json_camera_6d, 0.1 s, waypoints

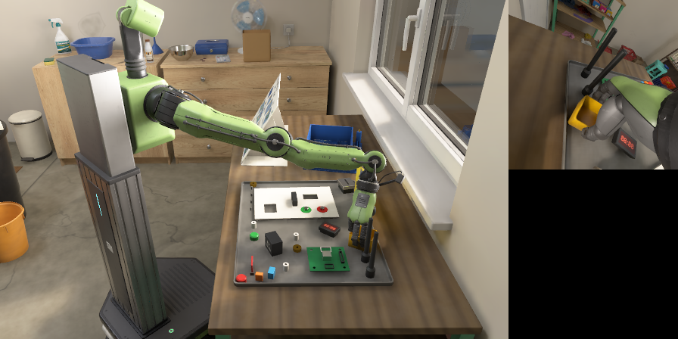R 326 195 1226, 11 80 58, -50 55 -66, 52, tips 15 14 124, 24 81 125, 6 81 125, -10 40 64. Base. Camera 825, -2 -87 -49
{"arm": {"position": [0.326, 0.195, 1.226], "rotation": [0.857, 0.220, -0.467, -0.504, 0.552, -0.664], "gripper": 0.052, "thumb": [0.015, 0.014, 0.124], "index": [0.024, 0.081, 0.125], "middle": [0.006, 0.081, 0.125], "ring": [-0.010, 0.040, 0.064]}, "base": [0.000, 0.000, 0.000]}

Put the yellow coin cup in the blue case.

{"arm": {"position": [0.326, 0.188, 1.223], "rotation": [0.858, 0.226, -0.461, -0.503, 0.550, -0.667], "gripper": 0.037, "thumb": [0.016, 0.036, 0.121], "index": [0.023, 0.069, 0.124], "middle": [0.006, 0.069, 0.123], "ring": [-0.010, 0.040, 0.061]}, "base": [0.000, 0.000, 0.000]}
